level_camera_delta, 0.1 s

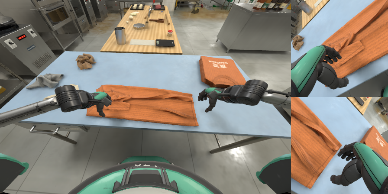R 310 433 283, 0 100 -8, -5 8 100, 59, tips 14 10 124, 21 84 126, 4 84 126, -13 84 121, -28 87 109. L -203 434 257, 0 100 -8, -10 -8 -99, 60, tips 15 -10 124, 22 -84 126, 4 -84 126, -13 -85 122, -28 -87 109. Base. Head 0 48. Camera 1337, 0 79 61, 100 0 0

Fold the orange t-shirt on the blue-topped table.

R500500509500493501501t500500500i500500500m500500500r500500500l500500500 L518499499500507499501t500500500i500500500m500500500r500500500l500500500 B500500500
